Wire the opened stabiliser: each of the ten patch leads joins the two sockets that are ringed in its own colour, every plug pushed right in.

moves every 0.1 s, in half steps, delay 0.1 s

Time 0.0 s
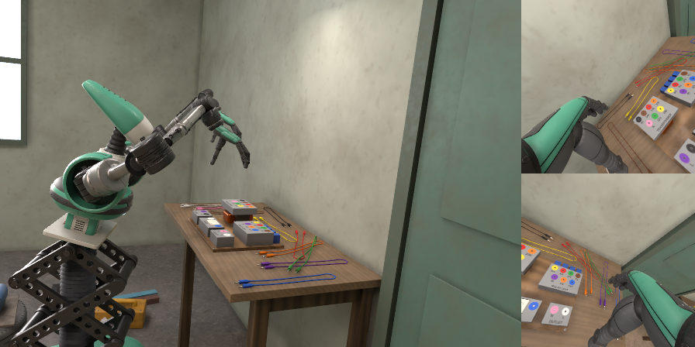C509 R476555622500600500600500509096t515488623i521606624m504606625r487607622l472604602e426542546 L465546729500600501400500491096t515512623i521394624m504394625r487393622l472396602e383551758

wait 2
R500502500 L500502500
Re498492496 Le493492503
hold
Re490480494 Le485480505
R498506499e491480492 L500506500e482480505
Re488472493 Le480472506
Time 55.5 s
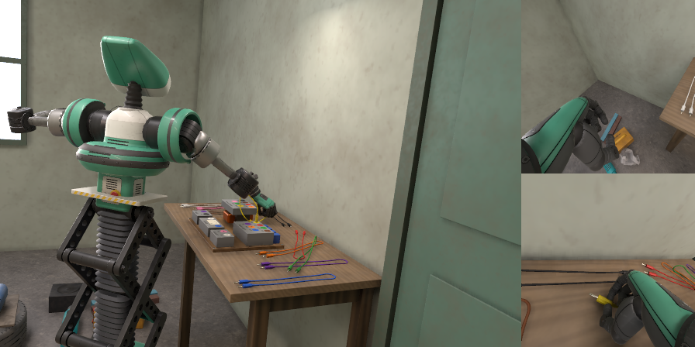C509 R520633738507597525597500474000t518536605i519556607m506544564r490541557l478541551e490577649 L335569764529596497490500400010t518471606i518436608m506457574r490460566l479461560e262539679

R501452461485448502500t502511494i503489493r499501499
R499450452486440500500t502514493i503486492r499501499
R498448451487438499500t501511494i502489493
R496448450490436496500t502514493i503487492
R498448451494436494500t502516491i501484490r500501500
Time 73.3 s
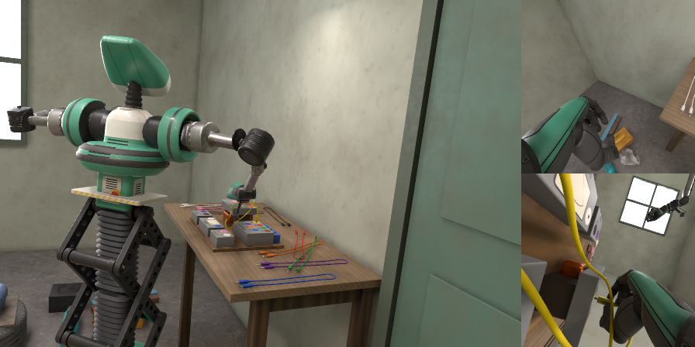C509 R490604699541536584413489548000t518536605i519556606m506543572r490540564l479539557e498535582 L335569764529596497490500400010t518471606i518436608m506457574r490460566l479461560e262538679

Rm500500497r500500497
Rm500500497r500500497l501501498
Ri505479485m500500497r500500497l500500498
hold
Rt503523484m500500497r500501497l500500498
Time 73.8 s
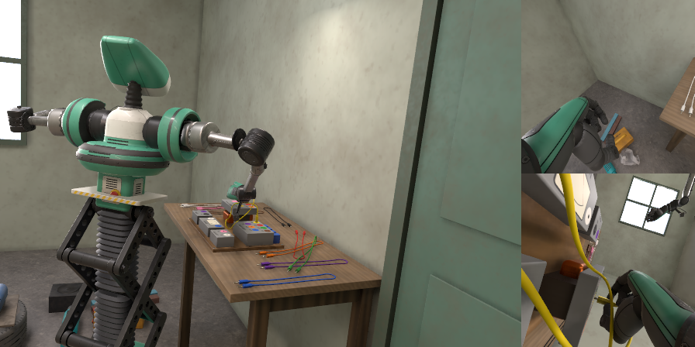C509 R490604699541536584413489548000t518536606i519556607m506544567r491540559l479540554e498535582 L335569764529596497490500400010t518471606i518436608m506457574r490460566l479461560e262538679

R500502500
R501508498m500500497l500501498
R501512498m500501498r499501499
R502518497
R504520498t505523484i506477484m500501499r499502499l500501499
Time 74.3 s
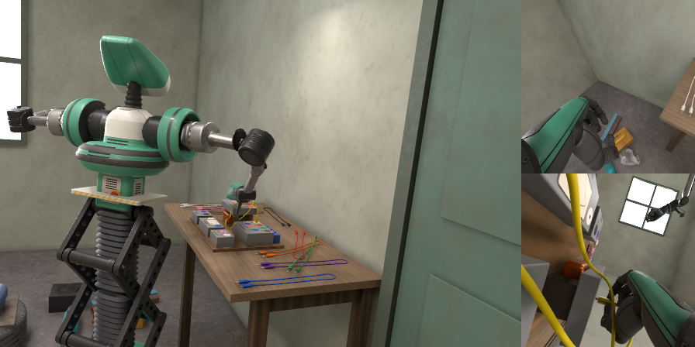C509 R490605699541535584413489547000t516537605i519556607m506544563r490541556l478541551e499535583 L335569764529596497490500400010t518471606i518436608m506457574r490460566l479461560e262538679

R505524496
R507528497
R507526497
R505530496
R505532496
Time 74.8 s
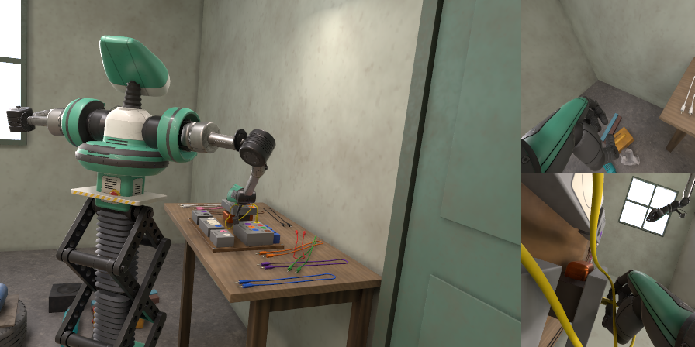C509 R490607699541535584413488547000t514538605i519556607m506545563r490543556l478542551e500536585 L334569764529596497490500400010t518471606i518436608m506457574r490460566l479461560e262538679

R505532496
hold
R505518496
R505508496
R504504498
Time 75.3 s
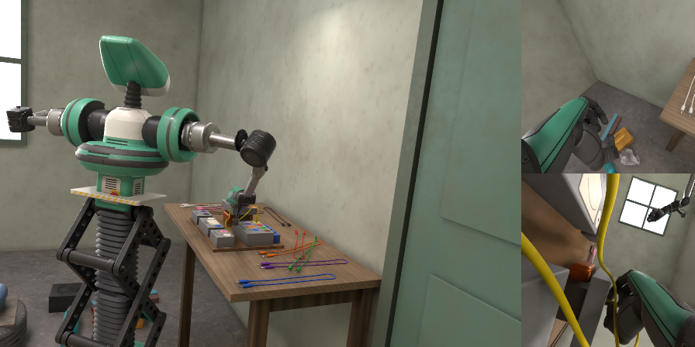C509 R490608699541536584413488547000t512538604i519556607m506545563r490543556l478542551e500536586 L334569764529596497490500400010t518471606i518436608m506457574r490460566l479461560e262538679

hold
hold
hold
R502500501500500500500
hold
hold
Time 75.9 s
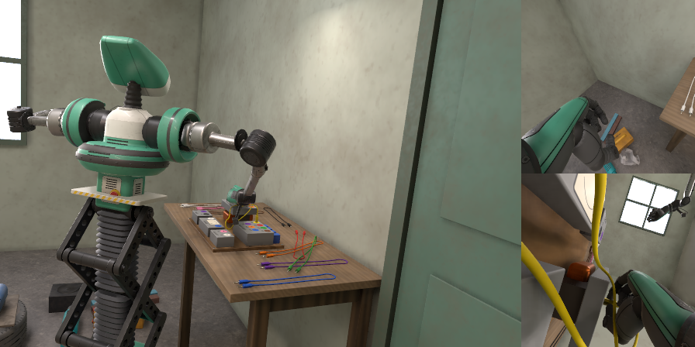C509 R490608699541536584413488548000t514537605i519556607m506545563r490543556l478542551e500536585 L335569764529596497490500400010t518471606i518436608m506457574r490460566l479461560e262538679

hold
R500500500
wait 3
Ri505477483
Rt506515491i504485489m500499503r500499502l501499502
Rt504502498i500498497m500498507r500499504l501499503
Rt504493503i499508500m500500508r500498508l501498507
Rt504491503i499509500m500500507r500499505l500499504
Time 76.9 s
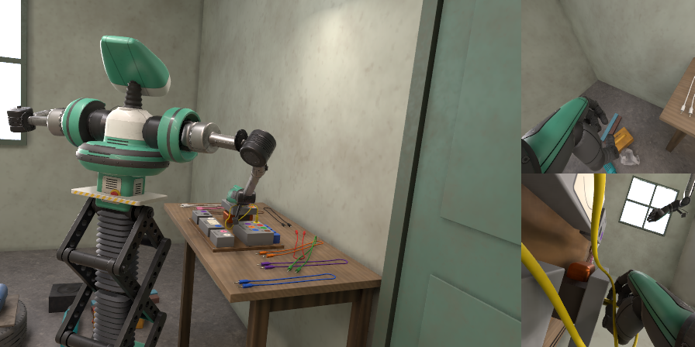C509 R490608699541536584413489548000t514536605i519556607m506543566r490542558l479541552e500536585 L335569764529596497490500400010t518471606i518436608m506457574r490460566l479461560e262538679

Rt503491504i499509501m500500505
Rt501497500i500503501m500500502r500500502l500500502
Rt500500499m500500502
R500496500t499502498r500500502
R503488499r500500502l500500501
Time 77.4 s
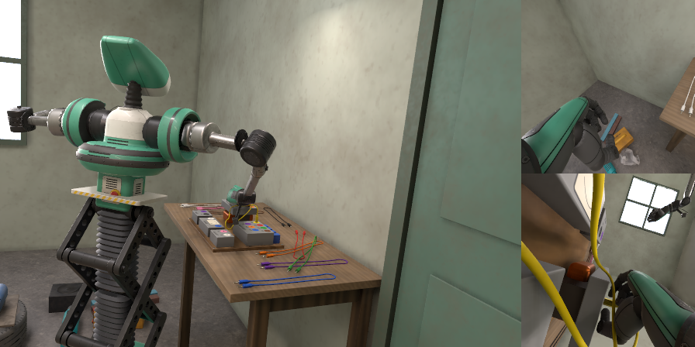C509 R490608699541536584413489547012t518528607i518566608m506543573r490541564l478540558e500536585 L335569764529596497490500400010t518471606i518436608m506457574r490460566l479461560e262538679

R502476494498500499500t499497500i499503500
R495452485t499491501i498508499r500499501
R492436476498502503500t499487502i498513501l501499501
R494440472493504512500t497484509i498516509
R502456475487506520500t498485514i499513515
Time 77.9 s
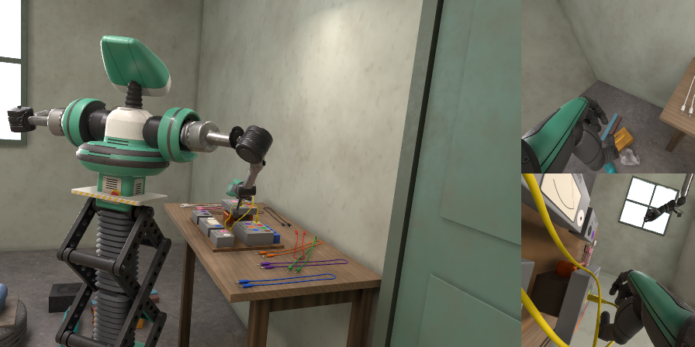C509 R489599697541537583413489548023t516521607i516573608m506543574r490540566l478540559e495532578 L335569764529596497490500400010t518471606i518436608m506457574r490460566l479461560e262538679

R519472486478510531500t499488513
R533480497472514541500i500504506
R543482503468518546500t501499502
R544482504466522547500t500500501
R543482503466526547500
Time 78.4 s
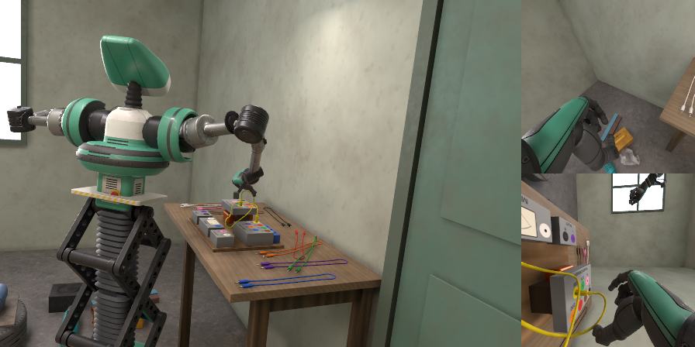C509 R494592693534564569424476560046t515505623i515588623m506543574r490540566l479539560e493515579 L335569764529596497490500400010t518471606i518436608m506457574r490460566l479461560e262538679

R541484507468532543500t500499500
R541488507472538541500
R542494505475544539500
R543498503479548537500
R543500503483550534500
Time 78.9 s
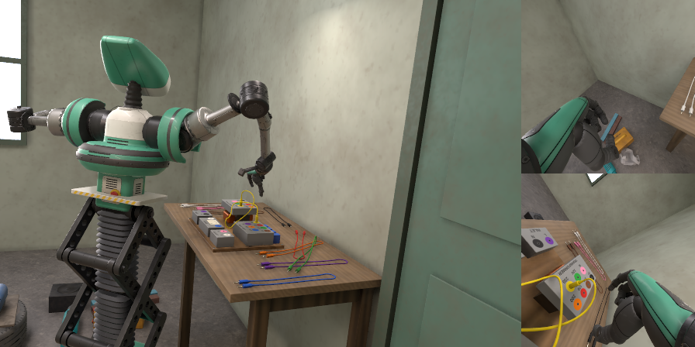C509 R505590693519590538456473586047t515505623i515589624m506543574r490540566l479539560e493497594 L335569764529596497490500400010t518471606i518436608m506457574r490460566l479461560e262538679

R542504501487552532500t499500500
R542508501491554530500
R543514499493556529500
R543518499496556528500
R543522499498556529500
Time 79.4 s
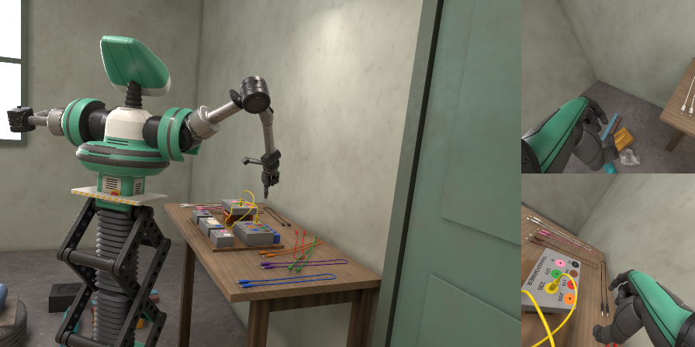C509 R515593693505598521508478597047t514505623i515589624m506543574r490540566l479539560e494495600 L335569764529596497490500400010t518471606i518436608m506457574r490460566l479461560e262538679

R543524499499556528500
R542528498499556528500
R542532498501556529500
R544536497501556529500
R544538497502556527500
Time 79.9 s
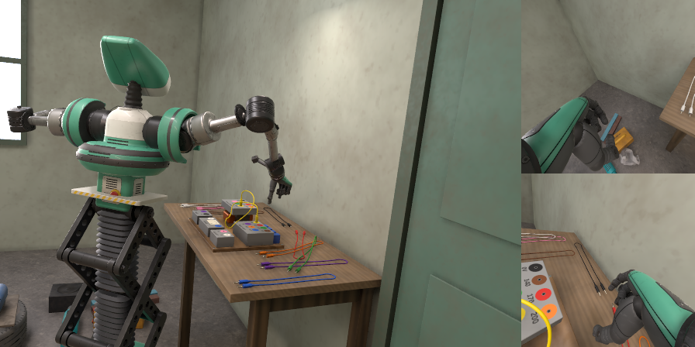C509 R525600693488597522558489580047t514505623i515589624m506543574r490540566l479539560e500511593 L335569764529596497490500400010t518471606i518436608m506457574r490460566l479461560e262538679

R542540498502556527500
R542544498503556528500
R543546496505556527500
R541548495506556525500
R539552494508556521500
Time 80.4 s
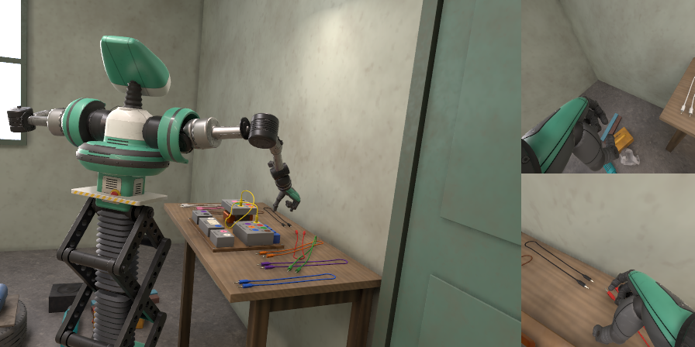C509 R536610693477592533590508542047t514505623i515589624m506543574r490540566l479539560e504523595 L335569764529596497490500400010t518471606i518436608m506457574r490460566l479461560e262538679

R534552495508554517500
R527552495507544511500
R520546498505532508500
R511536498504518505500
R503522499
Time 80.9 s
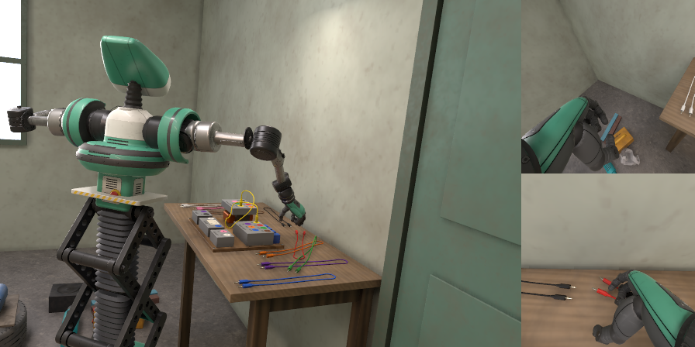C509 R544624692480586547598521503047t514505623i515589624m506543574r490540566l479539560e506533600 L335569764529596497490500400010t518471606i518436608m506457574r490460566l479461560e262538679

R500510500500502500500
hold
hold
hold
hold
R506510502
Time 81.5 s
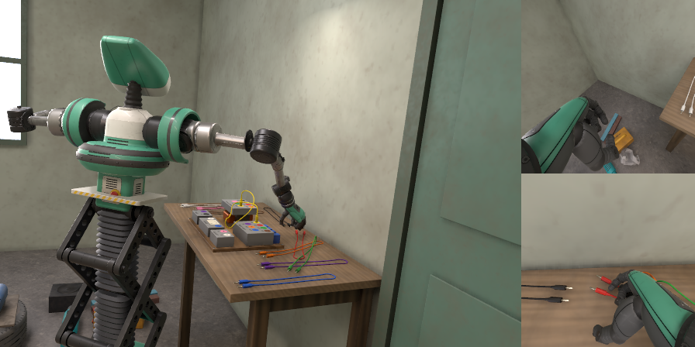C509 R545627692481585549598522500047t514505623i515589624m506543574r490540566l479539560e507535601 L335569764529596497490500400010t518471606i518436608m506457574r490460566l479461560e262538679

R510522504
R505526503
R501522503
R500514500
R498506499
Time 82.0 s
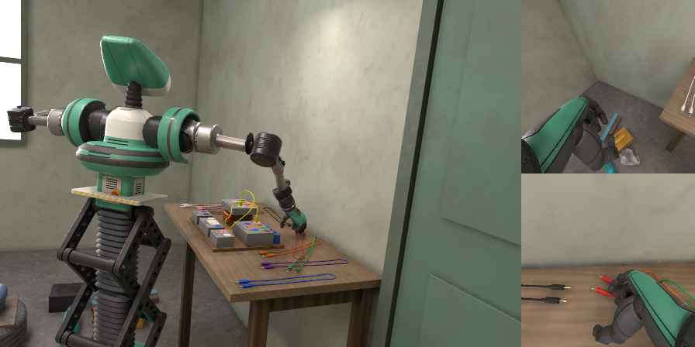C509 R546631693481585549598522500047t514505623i515589624m506543574r490540566l479539560e507539602 L335569764529596497490500400010t518471606i518436608m506457574r490460566l479461560e262538679

R488504500i500501500
R479504499
R474504500
R472504499
R471504501i499498500
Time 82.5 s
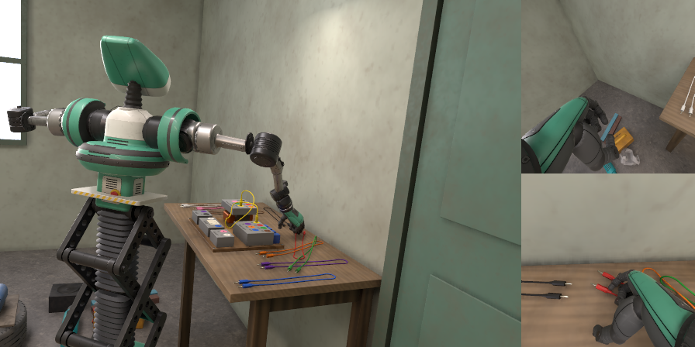C509 R543632693482585549598521499048t514505623i516591623m506543574r490540566l479539560e507538602 L335569764529596497490500400010t518471606i518436608m506457574r490460566l479461560e262538679

R474502500
R481502500i499497500
R493500500500500500500t501501498i500495496
R507502504500496493500t501505493i500491488
R517504511501490487500t501511484i501489485
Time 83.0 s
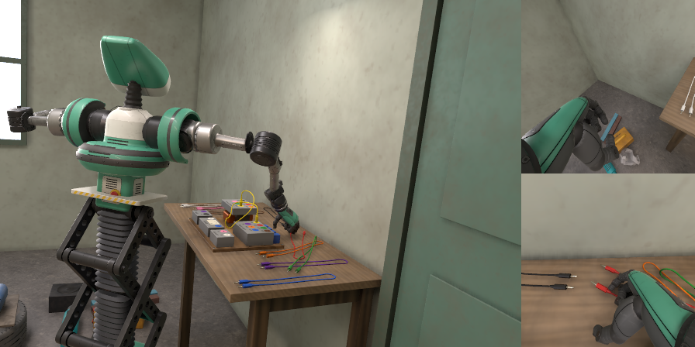C509 R538632693482585549598521499046t515505623i515587623m506543574r490540566l479539560e507537601 L335569764529596497490500400010t518471606i518436608m506457574r490460566l479461560e262538679

R523506512502488482500t501511486i501490489
R523506512501488479500t501511491i501490496
R523506512501490479500t501510497i501491499
R521504511500490481500t502511499i501495500
R513502506500494488500i501495500
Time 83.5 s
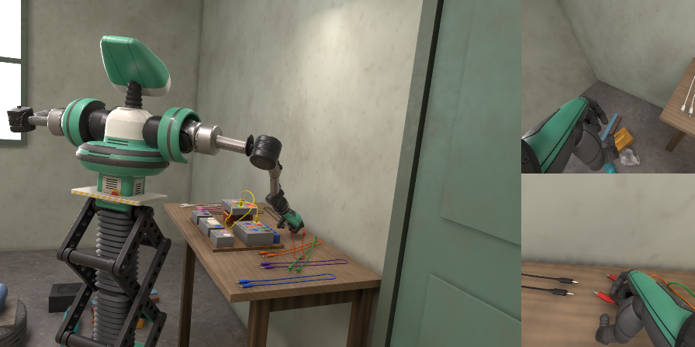C509 R544633696491587548599506509021t517521607i517570608m506543575r490540566l479539560e507541603 L335569764529596497490500400010t518471606i518436608m506457574r490460566l479461560e262538679

Rt500500499i501494498m500500499r500500499l500500499
R500500500501500498500t499493500i500498500m500501500r500501500l500500499
Rt500499500i500499500m500501500l500501500
Rt500503500m500500501l500500501
Rt500504500
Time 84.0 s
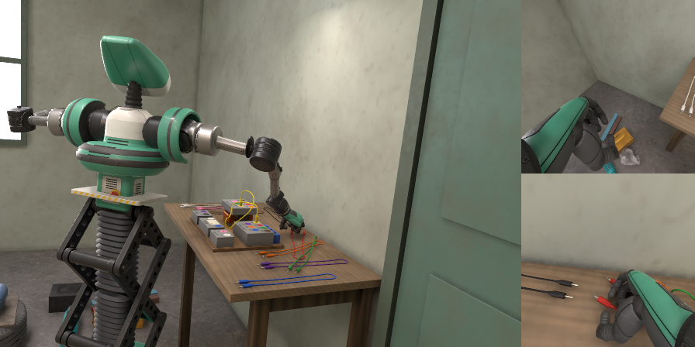C509 R546634697494587548599500512016t517523606i518565608m506544574r490540566l479539559e507542604 L335569764529596497490500400010t518471606i518436608m506457574r490460566l479461560e262538679

Rt500502499i500497499m500499500
Rt501510496i502489495m500500497r500500498l500500498
R500500500500502500500t500502500i500501500m500500499r500499500l501500500
R503502499500512500500m500500501
R504506500500522500500i499506503r500500501l500500501
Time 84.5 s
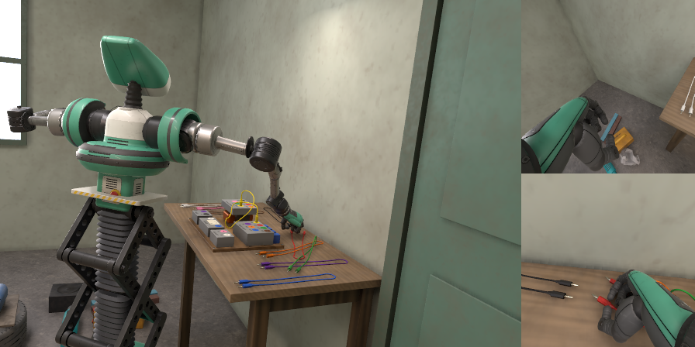C509 R546634697494587548599500511003t518533604i519559605m506543573r490540565l479539559e507543604 L335569764529596497490500400010t518471606i518436608m506457574r490460566l479461560e262538679

R505510503500526500500m500500501
R505512503500526500500
R503514502500518500500
R502516501
R500514500
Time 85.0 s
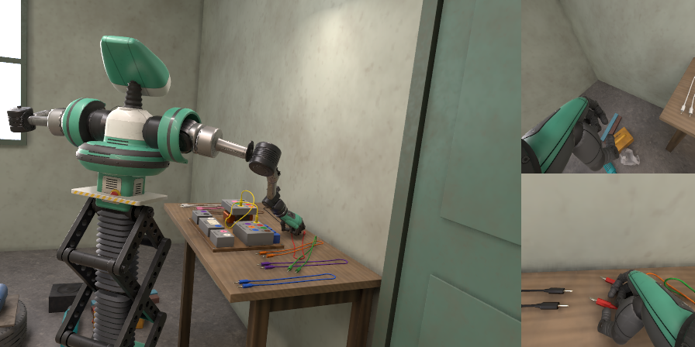C509 R547636697504587549600500492010t517529606i518565608m506543575r490540566l478539560e507547607 L335569764529596497490500400010t518471606i518436608m506457574r490460566l479461560e262538679

R501508498
hold
hold
R500504500t500503500i500497500
Rt500505500i500495500
hold
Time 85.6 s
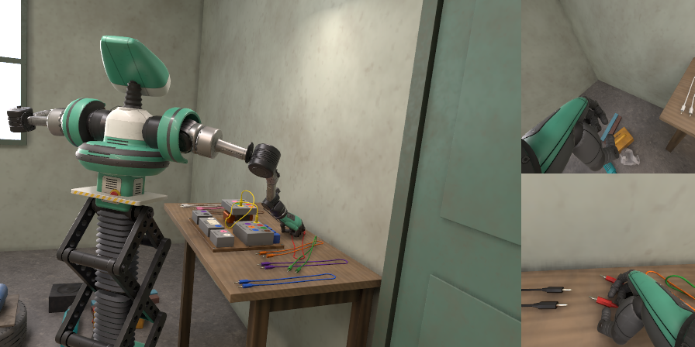C509 R547638697504587549600500491009t518530606i518564608m506543575r490540566l478539560e507549607 L335569764529596497490500400010t518471606i518436608m506457574r490460566l479461560e262538679

Ri501495500
R498504499i501495500
Rt499502500
Rt500502498i500497498m500500499r500500499
Rt501511494i502489493m500500497r500500497l501500498
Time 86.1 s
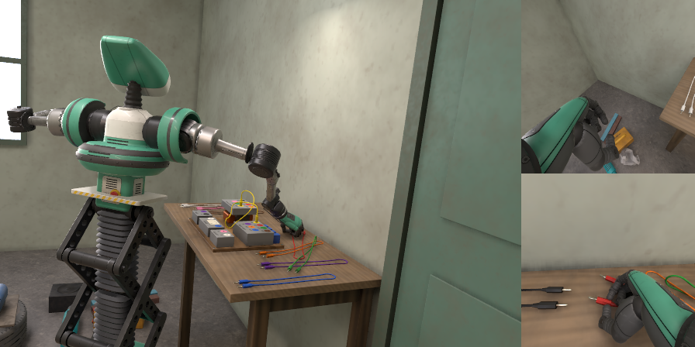C509 R547638697504587549600500491001t518534606i519558608m506543575r490540566l478539560e507549607 L335569764529596497490500400010t518471606i518436608m506457574r490460566l479461560e262538679

Rt502520487i504481486
Rt503523486i505478485m500500497r500500497l501500497
Rm500500497r500500497
Rt503523486m500500497r500500497l501500497
Rt503523485m500500497r500500497
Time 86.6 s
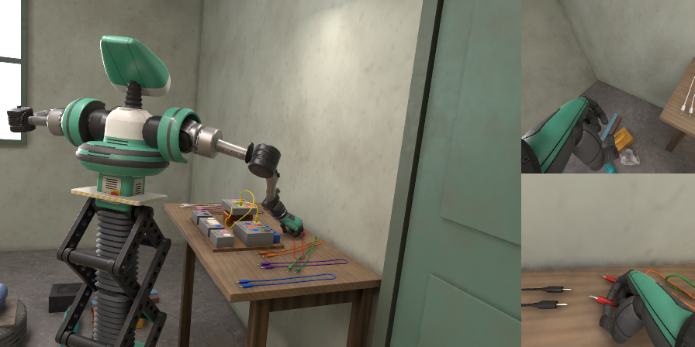C509 R547638697504587549600500491000t518536605i519556607m507543570r490540562l479539557e507549607 L335569764529596497490500400010t518471606i518436608m506457574r490460566l479461560e262538679

Rm500500497r500500497l500500498
Rm500500497l500500498
Rm500500497r500501497l500500498
hold
Rm500501498l500501498
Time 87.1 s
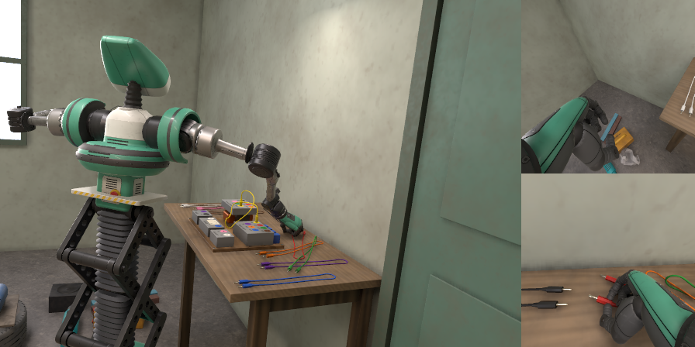C509 R547638697504587549600500491000t518536605i519556607m507543565r490540558l479539553e507549607 L335569764529596497490500400010t518471606i518436608m506457574r490460566l479461560e262538679

hold
Rm500501498r499501499l500501499
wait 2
R500494500r500502499l500501500
R500480500
R502452501t503521486i505480485l500501499
R500422500t502517490i504483489m500501499r500501499l500501499
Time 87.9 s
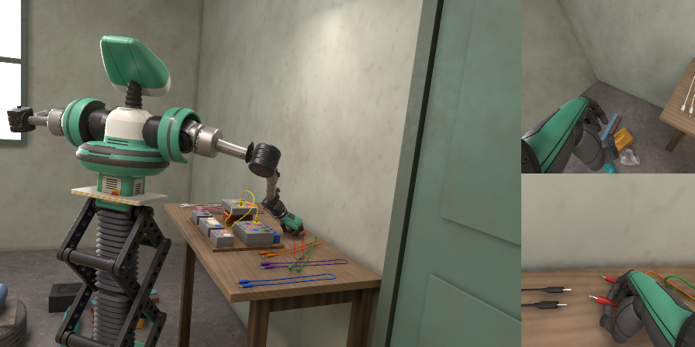C509 R547637697504587548600500491000t518536606i519556607m507545562r490543556l478541551e507548607 L335569764529596497490500400010t518471606i518436608m506457574r490460566l479461560e262538679

R500402500t502512493i503487492m500501498r500501498
R500394500t501511494i502488493m500501499r500501499
R497404498497492498500t502514492i503486491
R494416494493484496500t502516490i503484489m500500501r500500501
R489434491490472494500t503519488i502482487
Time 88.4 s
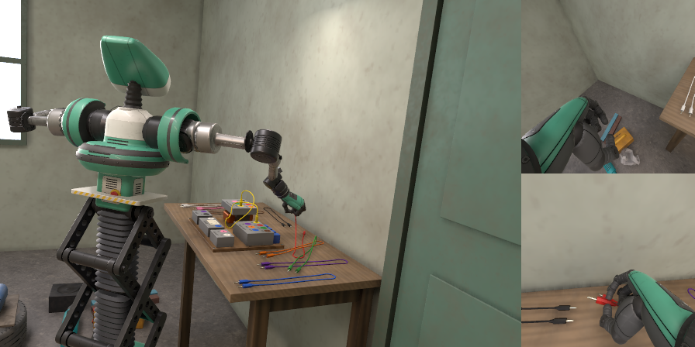C509 R547613697504588548600499493000t517536606i521556608m507546561r490544555l478542550e507534600 L335569764529596497490500400010t518471606i518436608m506457574r490460566l479461560e262538679

R484446488485462490500t503521486i504480485r500499501
R479456484481452485500t503517490i504484489
R477456483480446483500t502512493i503487492m500500499r499500499
R476456482480444480500t501510495i502490494e477448473
R474458481480444480500m500499500e474446477
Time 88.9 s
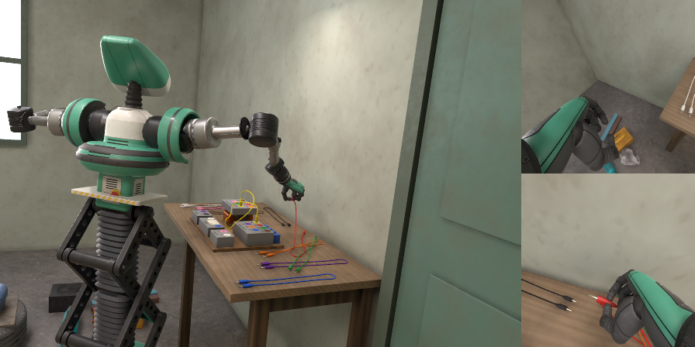C509 R543600693499593536595490529000t518536606i519556607m507546562r490543556l478542550e503520594 L335569764529596497490500400010t518471606i518436608m506457574r490460566l479461560e262538679

R472460480481444478500m500500501e472438485
R472462480482444477500t501512494i502488493m500500501r500500501
R472466480482444477500t501510494i502489493
R474468481484444476500
R474472481486446474500t502512493i498489493
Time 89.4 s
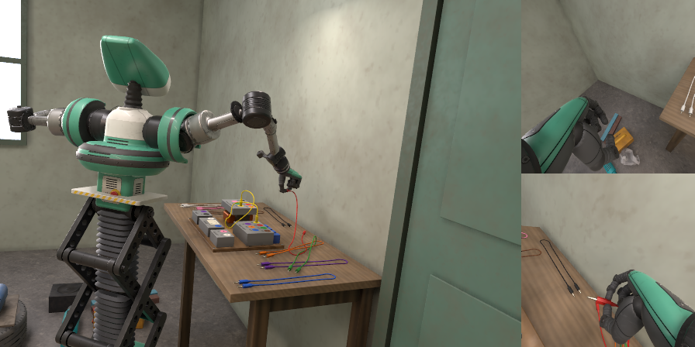C509 R536590687506598520566481573000t517535606i523556608m507545562r489543556l478542550e495504590 L335569764529596497490500400010t518471606i518436608m506457574r490460566l479461560e262538679

R471476479487446473500t504515491i496488492l501500501
R472482477489446472500t504511494i497490494l501500500
R472484477491444473500t503513493i503487492
R472488477494446472500t502516491i503485490
R471494475496446469500t502518489i504483488
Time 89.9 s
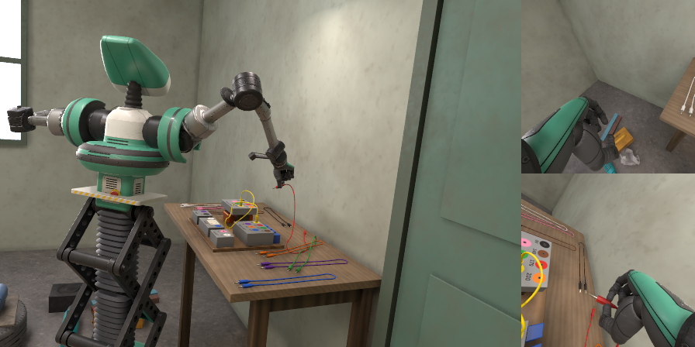C509 R529584682522596517518479596000t519535606i519556608m507545562r489543556l478542550e487491590 L335569764529596497490500400010t518471606i518436608m506457574r490460566l479461560e262538679

R471498475499446468500t502517490i504484488
R471500475501446468500t501513493i502487491r500500499
R473504476505448465500t501516491i503485489
R474510474510450466500t502518489i504483487
R472514473512452465500t502520488i503481485
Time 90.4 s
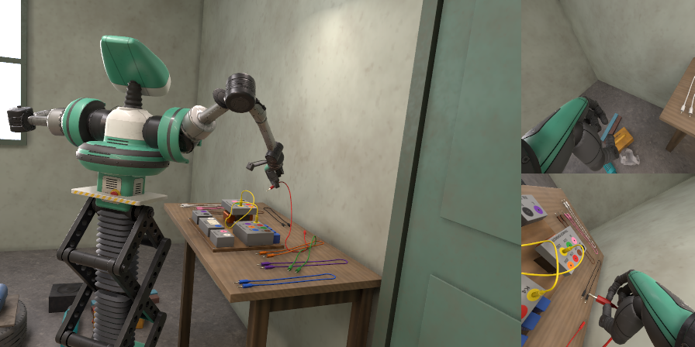C509 R523583676539586532465482592000t519536605i520556608m507545562r490543555l478542550e482495580 L335569764529596497490500400010t518471606i518436608m506457574r490460566l479461560e262538679

R472516473515452465500t503522486i504479483
R474518474519454462500t503521486i505480484
R475520472524456463500t503522485i505479483
R477524473526460462500t503523485i505478482
R478530474528466463500
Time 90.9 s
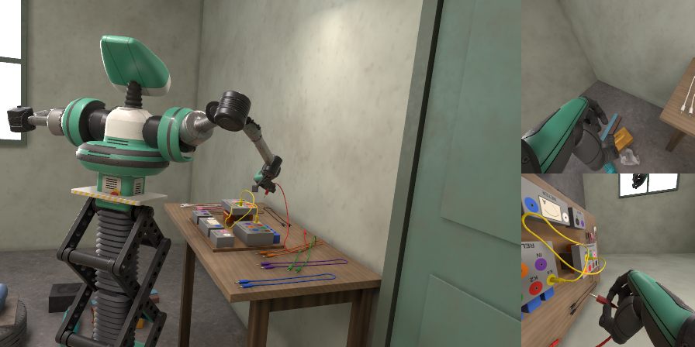C509 R516586670545564563426487566000t519536606i519556608m507545562r490543555l478542550e478510566 L335569764529596497490500400010t518471606i518436608m506457574r490460566l479461560e262538679

R482540479526474469500l500500501
R484552485519480477500t502521486i505480484
R489562491511488486500t502517490i504483488m500500499l500500499
R496564495504494493500t501512493i503487491r500501499
R500552500501498498500l500500499
